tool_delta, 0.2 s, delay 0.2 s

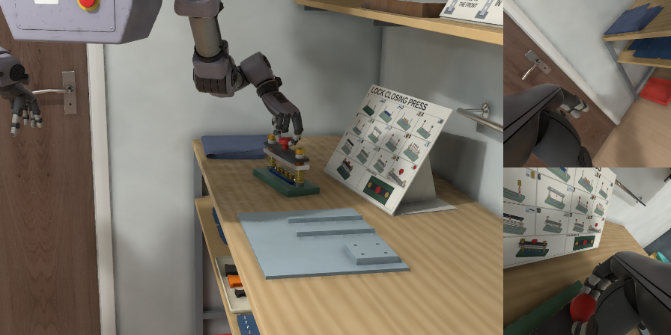R 104 458 1937, 0 100 -1, 73 -1 -68, 34, tips 13 21 124, 23 70 125, 5 71 125, -12 43 56, -28 40 51. L -606 415 1860, 0 100 0, -21 0 -98, 96, tips 15 12 123, 26 -105 124, 5 -106 125, -16 -106 122, -40 -102 103. Base. Camera 589, 0 27 96, 100 -1 0

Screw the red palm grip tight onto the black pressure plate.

R502500500500500479502t500499500i500501500m500501500r500499501l500499500 L500500500t500500500 B500500500
